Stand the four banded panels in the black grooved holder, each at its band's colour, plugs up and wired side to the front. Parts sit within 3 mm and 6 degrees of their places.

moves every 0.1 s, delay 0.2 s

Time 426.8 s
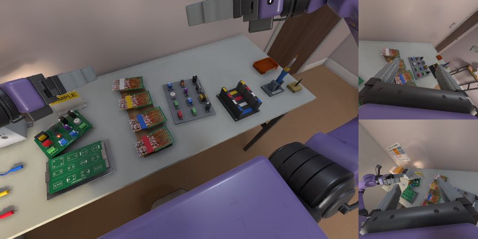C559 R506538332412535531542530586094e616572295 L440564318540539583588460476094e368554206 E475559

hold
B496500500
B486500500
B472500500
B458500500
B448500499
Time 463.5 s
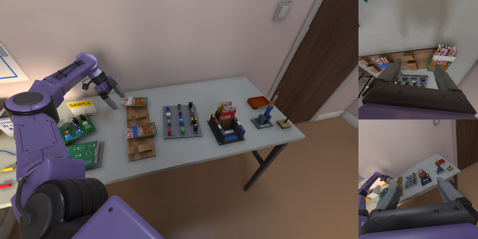C546 R586542272482535592595530507094e612576162 L421630407539592496512500599085e403571328 E535546

B552501523
B542501519
L500499499 B529500514
R498499496 B514500507
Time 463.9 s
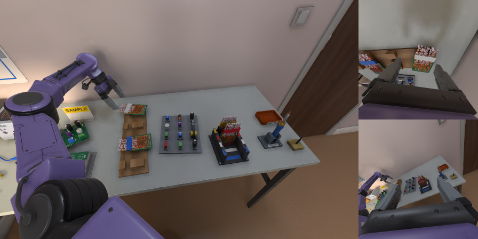C546 R586542272482535592595531507094e611576160 L421630406538592495512500599085e402571326 E535546

hold
hold
hold
hold
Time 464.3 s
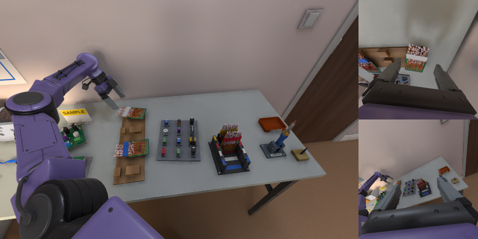C546 R586542272482535592595530507094e610576158 L421630407539592495512500599085e403571326 E535546

hold
hold
hold
L502508500
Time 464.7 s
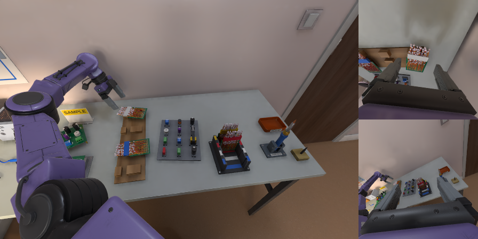C546 R586542272482535592595530507094e609576158 L421630407539592495512500599085e402571325 E535546

L504517501
L507526501
L508528501
L508526500
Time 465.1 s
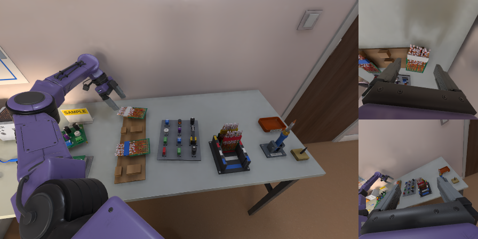C546 R586542272482535592595530507094e610576158 L422633407538592495512500599085e403571327 E535546

L508523499
L508520499
L508518499
L506514499
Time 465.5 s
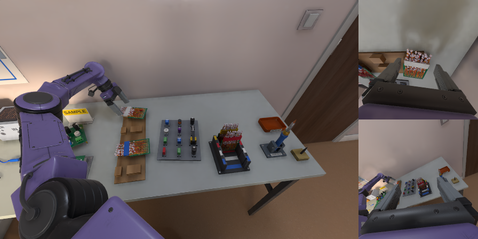C546 R586542272482535592595530507094e610576158 L425642407538592495512500599085e405572328 E535546

L504511499
hold
L502508500
hold
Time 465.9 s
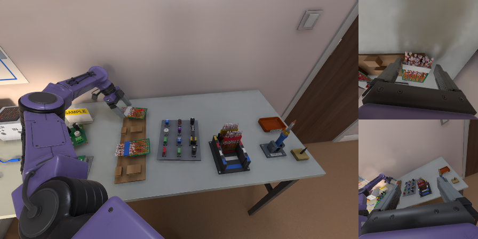C546 R586542272482535592595530507094e610576159 L427645407539592495512500599085e406573329 E535546

hold
hold
L501508500501500500494
hold
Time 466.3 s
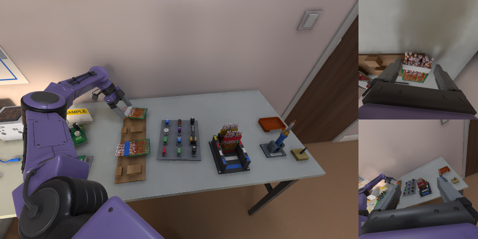C546 R586542272482535592595530507094e610576158 L427645407538592494512501599085e407573330 E535546

L501508501502499500494
hold
L501508502501499500494
hold
